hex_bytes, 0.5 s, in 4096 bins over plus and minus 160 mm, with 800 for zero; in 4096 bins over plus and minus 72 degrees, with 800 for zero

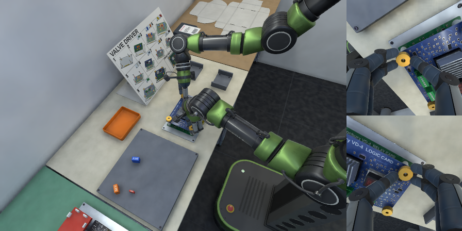R 17 715 632, 0 100 1, -13 -1 99, 19, tips 0 -18 145, 12 19 147, -12 17 146. L 43 715 455, 0 100 -1, -48 1 88, 18, tips 0 18 145, 12 -18 146, -12 -17 147. Base. Camera 766, -4 81 58, 100 5 0

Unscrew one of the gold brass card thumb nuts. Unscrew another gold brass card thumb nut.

8058037EB8017EFDC1CD58007DF80080081E8028008228027F17F07E1805810E68D058008177FF8007FD8008007ED803800800800
